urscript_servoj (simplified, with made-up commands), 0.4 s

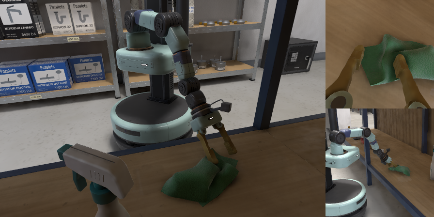R joints -63 83 73 0 -20 -1, 280 433 37, 32 62 -72, 89 -45 1, 61. Torso joints 240. Camera 749 532 418, -76 -47 -45, -51 86 -4
servoj([-1.1016, 1.4563, 1.2693, 0.0061, -0.3544, -0.0139])
rq_move(99)
set_torso([0.240])

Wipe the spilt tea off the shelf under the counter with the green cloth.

servoj([-1.1013, 1.1610, 1.7418, 0.0046, -0.5316, -0.0117])
rq_move(28)
